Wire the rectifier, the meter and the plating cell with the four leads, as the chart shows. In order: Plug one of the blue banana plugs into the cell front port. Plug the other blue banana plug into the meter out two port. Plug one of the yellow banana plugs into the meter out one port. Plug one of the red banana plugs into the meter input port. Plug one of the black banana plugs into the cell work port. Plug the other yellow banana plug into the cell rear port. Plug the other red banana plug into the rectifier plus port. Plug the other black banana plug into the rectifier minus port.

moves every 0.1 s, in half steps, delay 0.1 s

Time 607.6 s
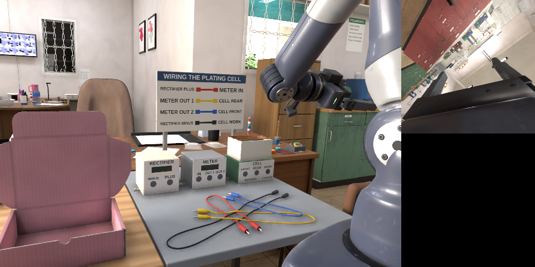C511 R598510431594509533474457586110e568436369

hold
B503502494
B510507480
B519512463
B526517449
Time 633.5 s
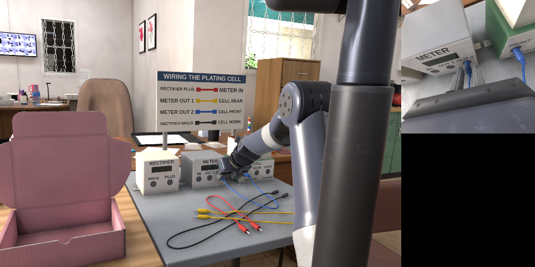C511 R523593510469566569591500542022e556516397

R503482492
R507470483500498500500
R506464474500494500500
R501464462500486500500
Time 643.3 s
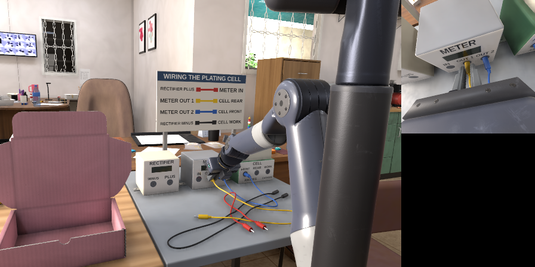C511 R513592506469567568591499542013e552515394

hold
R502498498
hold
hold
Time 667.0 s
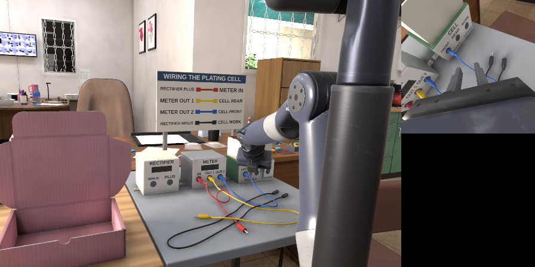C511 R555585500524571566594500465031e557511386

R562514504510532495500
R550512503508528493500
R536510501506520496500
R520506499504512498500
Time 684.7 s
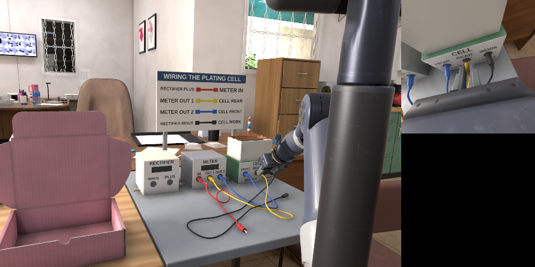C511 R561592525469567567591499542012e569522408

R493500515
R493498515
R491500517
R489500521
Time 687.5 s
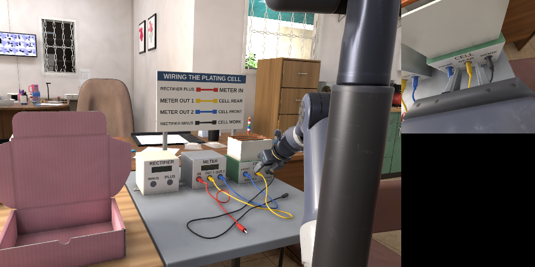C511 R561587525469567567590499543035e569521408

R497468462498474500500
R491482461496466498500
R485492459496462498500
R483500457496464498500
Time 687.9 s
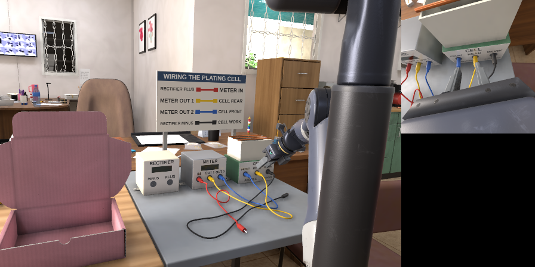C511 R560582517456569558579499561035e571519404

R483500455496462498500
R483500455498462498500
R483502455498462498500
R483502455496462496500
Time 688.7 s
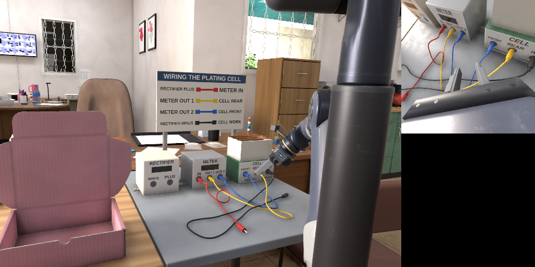C511 R553583498436573524535499594035e573520404

R483502455500462496500
R483500455500462496500
R485500455498462496500
R485500455498462496500
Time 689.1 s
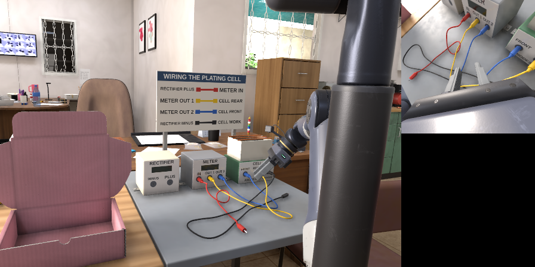C511 R550583489434575508510499599035e572520405

R483502453500462496500
R483500453500462496500
R485500455500462496500
R485500455502462496500
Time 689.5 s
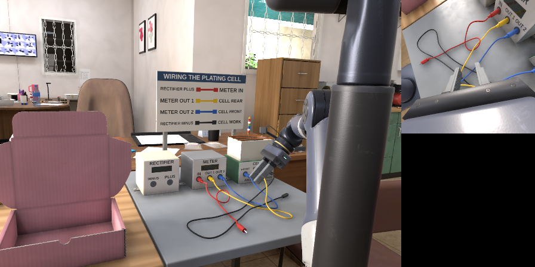C511 R546584478438578487478499598035e570520405

R485502455502464498500
R485500455500464498500
R485500453502462496500
R487500455502462496500
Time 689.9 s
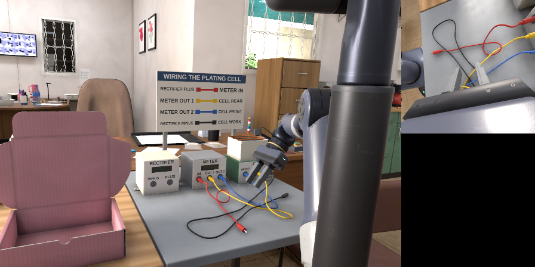C511 R543584469446579471452499588035e567519404

R487500455502464496500
R485500455502462496500
R487500455502462498500
R487502455502464498500
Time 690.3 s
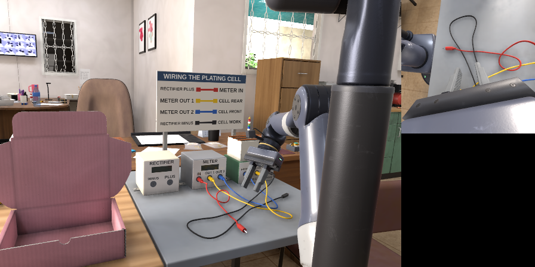C511 R539585459459582459429500571035e564518402

R487502455504464498500
R487500457504462498500
R487500457504462498500
R487500455504462498500
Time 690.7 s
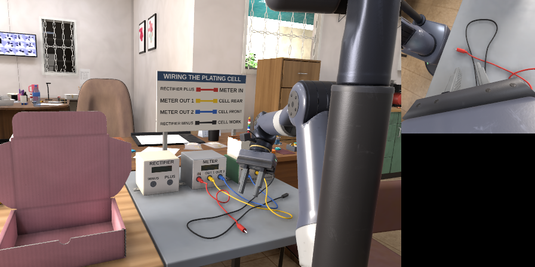C511 R537585449473583452412500548035e560516397

R487502455504464498500
R487504457504462500500
R487508459502462500500
R489512461502464500500
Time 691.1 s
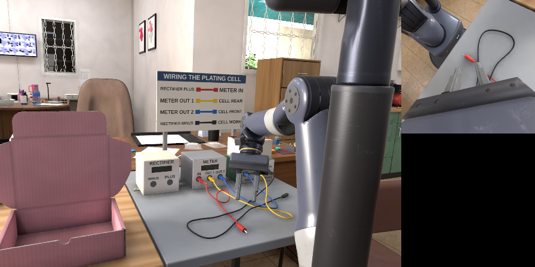C511 R534586440488585449402499521035e557513391

R492514465504466500500
R494512474504472500500
R495508482502478500500
R497506488502486500500
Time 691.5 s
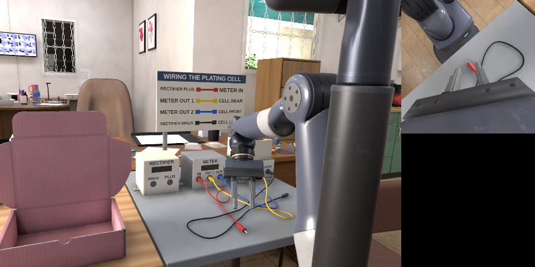C511 R532589433501586450400500498035e555512387

R500502494
hold
R500500498500500500500
hold
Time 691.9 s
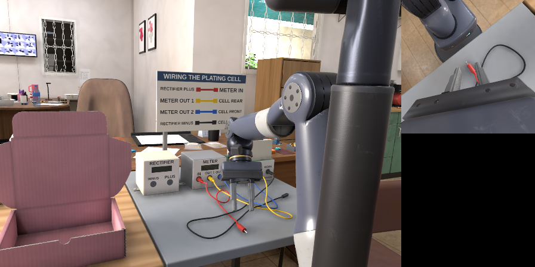C511 R531590432503587450400500494035e554512386

hold
R502498500
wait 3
R500516496500496500494
R499532492500494500500
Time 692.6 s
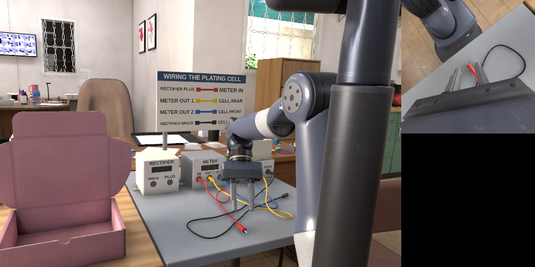C511 R531590432503587450400500493035e554512386

R501542492498494500500
R502542494500496500500
R502538496
R502526498
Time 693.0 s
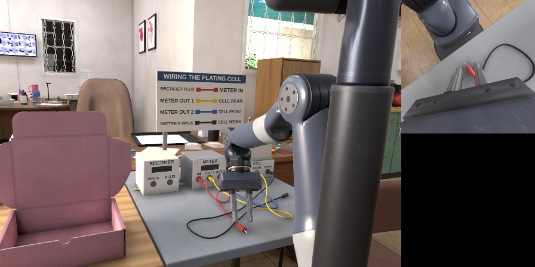C511 R531598431505586450401500490029e553512388

R500514500
R500508500500500500494
R496504504
R493502509
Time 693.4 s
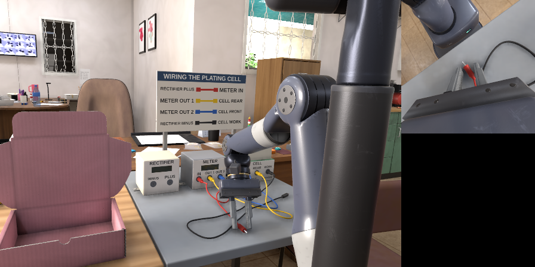C511 R531602430505587450401500489029e553513389

R493502509
R496502504500500502478
R498502502502500502500
hold
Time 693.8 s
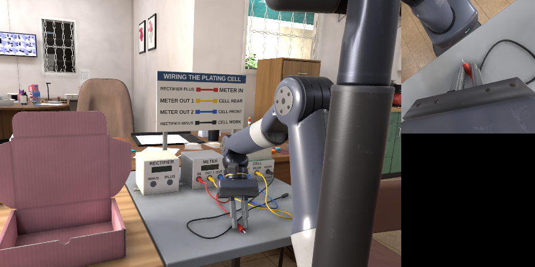C511 R530603432505586450401500489015e552514391

hold
hold
hold
R502490500
R502476500
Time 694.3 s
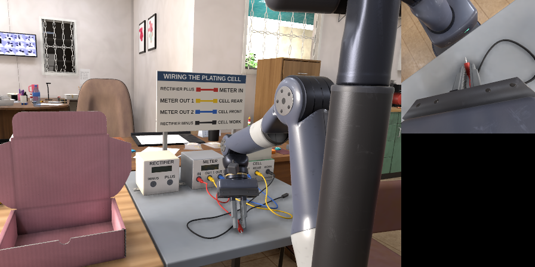C511 R530602432505587450401500489012e552514391

R498456500500504500500
R496442502500510500500
R491444509500520500500
R485454513498530500500
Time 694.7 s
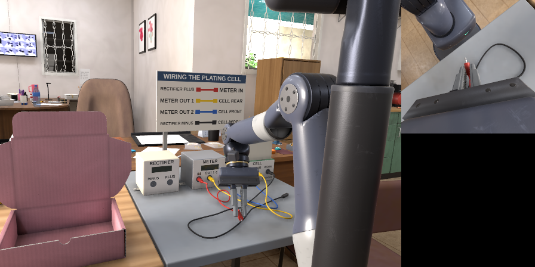C511 R529594432503587451400500493012e553512387

R481474517498536500500
R479490519500538500500
R475498522500538500500
R473500522500540500500
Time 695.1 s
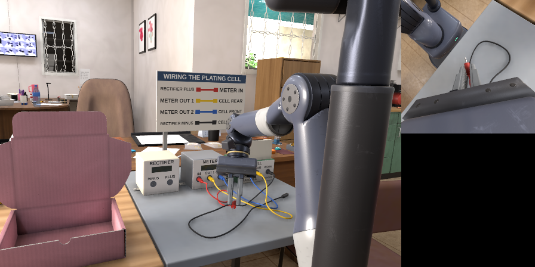C511 R525588436489586451402500521012e554512388

R475500522500540500500
R475500522502538500500
R475500522502538500500
R476500524500538500500
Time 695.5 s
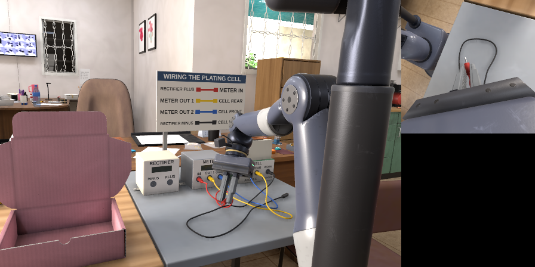C511 R519588441476587456413500549012e555513389

R476500524500538500500
R476500524500538500500
R475500522502540500500
R477500522502538500500
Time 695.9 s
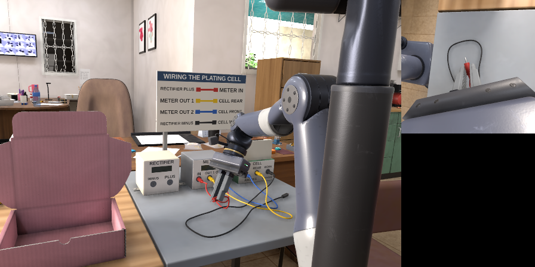C511 R514588446465586464428500569012e555513390

R478500524500538500500
R476500524500538500500
R476500524502538500500
R476500524502538500500
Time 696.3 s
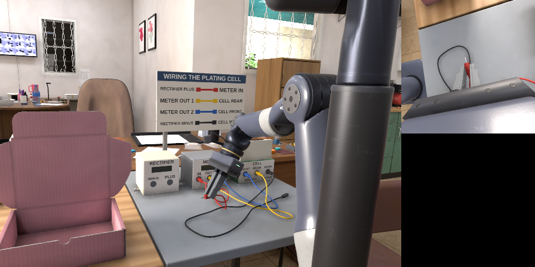C511 R508588452456587477454500589012e555512388

R478500524500538500500
R478500524500538500500
R478500524502538500500
R478500524502538500500
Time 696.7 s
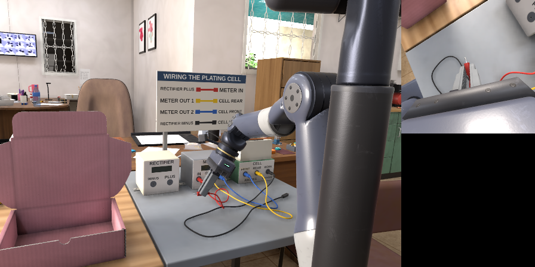C511 R503588457451587491482500598012e555512386

R478498524500538500500
R478498526500540500500
R478500526502540500500
R478500524502538500500
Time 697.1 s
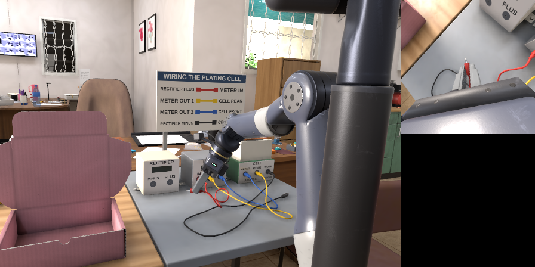C511 R498588462450587503507500600012e554511385

R478500524502538500500
R480500525500538500500
R480500525500538500500
R480500523502538500500
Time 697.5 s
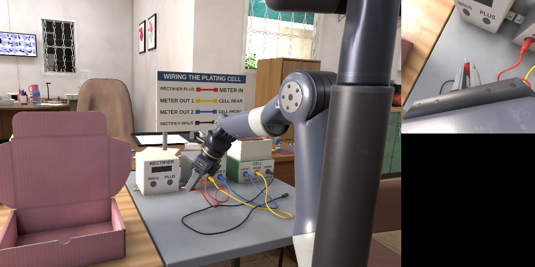C511 R493588467453587518536500593012e552511384

R480498523502540500500
R480498523500540500500
R480500523500538500500
R480504523502538500500
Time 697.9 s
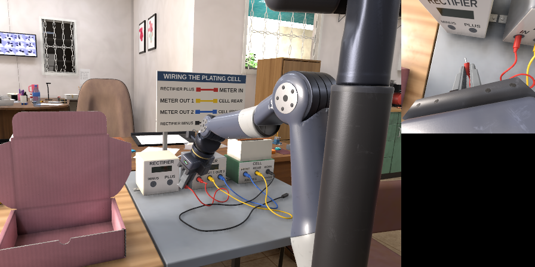C511 R488588472461587531561500579012e550512384

R482508523502538500500
R481512521500538500500
R483516521500536500500
R485514521502532500500
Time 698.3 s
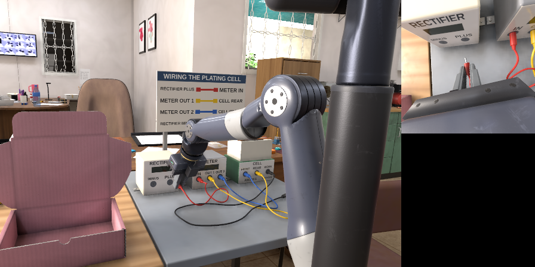C511 R483591478472587542583500556012e545513387

R489510519500522500500
R491506517500514500500
R493504515
R493500515
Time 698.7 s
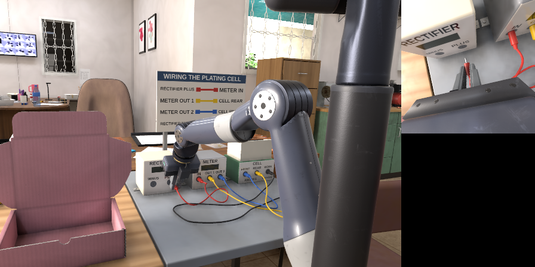C511 R480593482479587545591499543012e540516391

R497498512500502500500
R498498506
R500498502
hold
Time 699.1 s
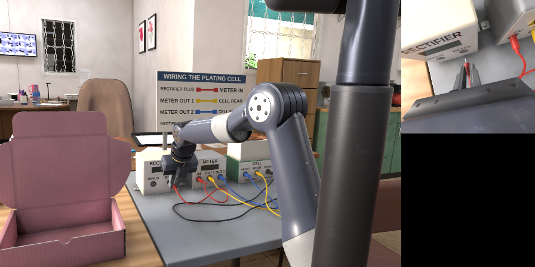C511 R479593484480587546591499542012e539517393

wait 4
R502498500
hold
hold
R498498506
R497498514
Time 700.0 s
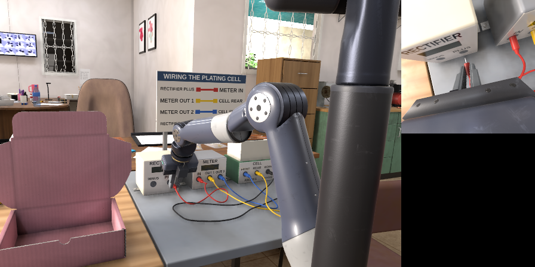C511 R479593485480587546591499542012e539517393

R497498514
R497498510
R497498508
R497498508
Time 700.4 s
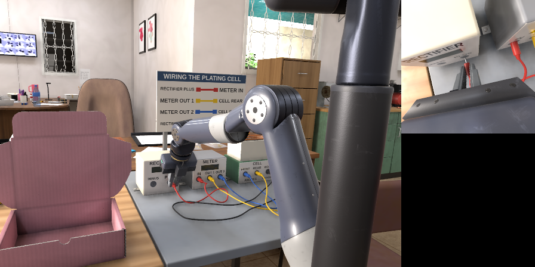C511 R478593488480587546591499542012e538518395

hold
hold
hold
R500498506
R497498510
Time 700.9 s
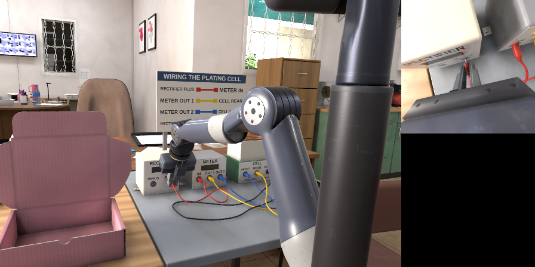C511 R478593488480587545591499542012e537519396

R495498514
R495498516502500502500
R495498514
R495498516
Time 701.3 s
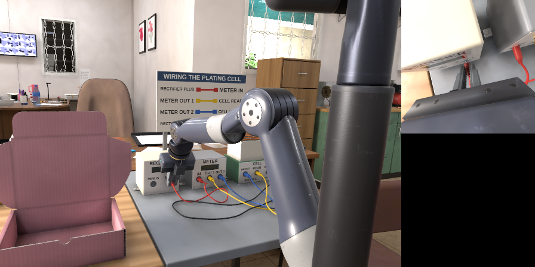C511 R477593490480587545591499542012e536520398

hold
hold
hold
hold
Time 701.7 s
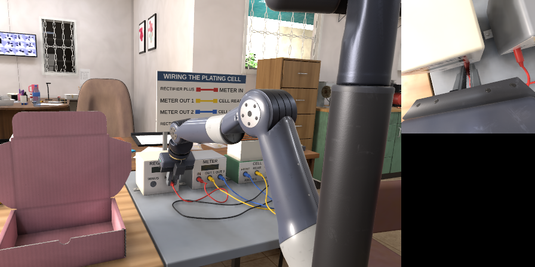C511 R477593491480587545591500542012e536521399

R497496510
R495496514
hold
hold
R499496508
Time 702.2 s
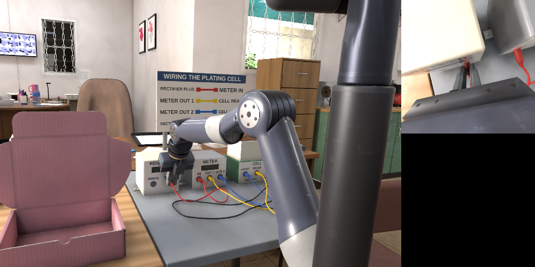C511 R477593491480588544591500542012e535521399

R500498504
R502498500
R502496498
R504496498
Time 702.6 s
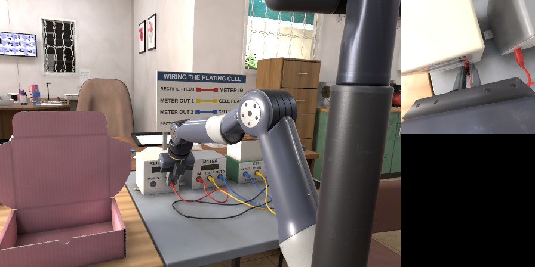C511 R477593491479587545591500542012e536520398

hold
hold
R502496498500500500510
hold
hold
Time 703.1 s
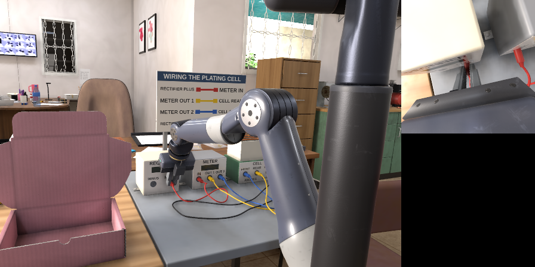C511 R477593491479587545591500542014e536520398

hold
hold
hold
R504492496500500500510
R507484491
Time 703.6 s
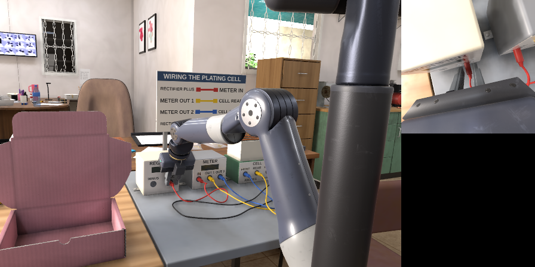C511 R477593491479587545591500542022e536520398

R513470485502502500500
R523460482502506500500
R543462485504514502500
R565470489506522504500
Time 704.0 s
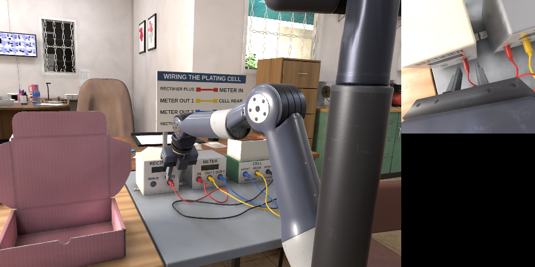C511 R480586488481586547592499539032e539518394

R586482498508530503500
R603492505510532501500
R611500508510532501500
R615502508510534501500
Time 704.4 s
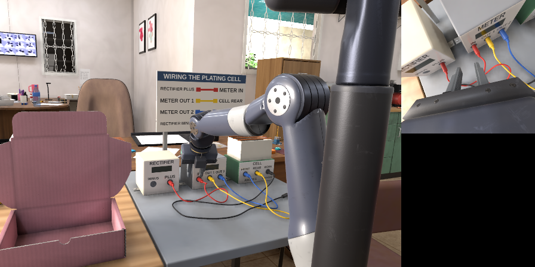C511 R500584488490582556598500518032e546513387

R615502508512534501500
R617500510512534499500
R617502510510534499500
R617502510510534497500
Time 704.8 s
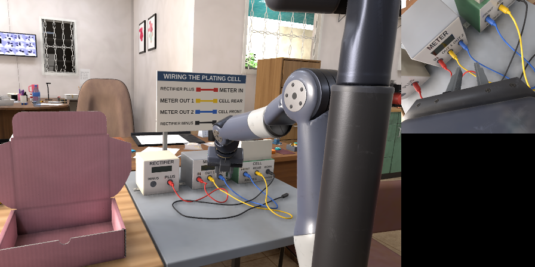C511 R525584490504577563600500493032e553511381

R615502508512534497500
R615502508512534495500
R615506510510534495500
R615510510510534495500
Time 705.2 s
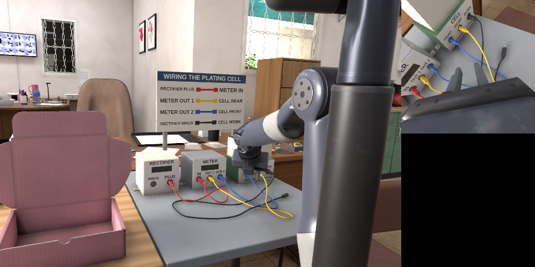C511 R550585493522572566595500468032e557510379

R605512509510532495500
R593514506510532493500
R573514505508528493500
R554512504506520496500
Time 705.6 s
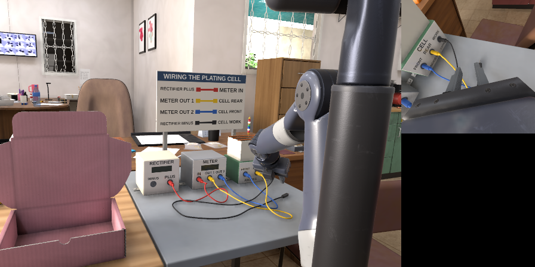C511 R572588494540566563584500446032e559511383

R532504502504512498500
R514502501502508498500
R504500500
hold
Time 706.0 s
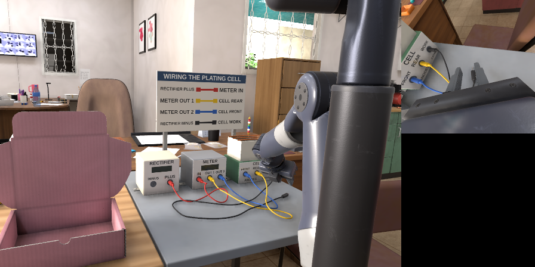C511 R578589495547564561579500439032e560511386

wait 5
R500500500
hold
hold
hold
R500514498
R500530496
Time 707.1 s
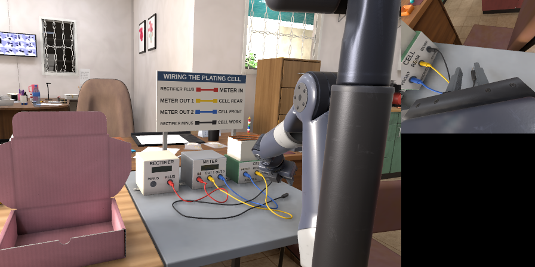C511 R578590495547564561579500439032e560512386

R502540496500500498500
R502544496
R500538498
R500526498
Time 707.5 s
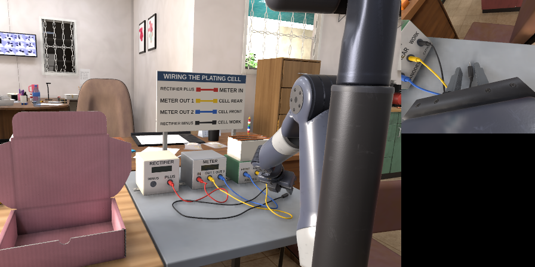C511 R578599495547564561579499439032e559513390

R502514498
hold
hold
R500502500500500500469
hold
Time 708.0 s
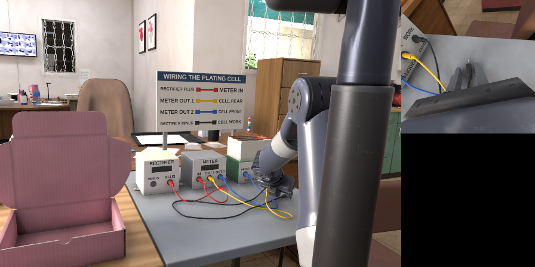C511 R578601494547564561579500439032e559514392

hold
hold
hold
hold
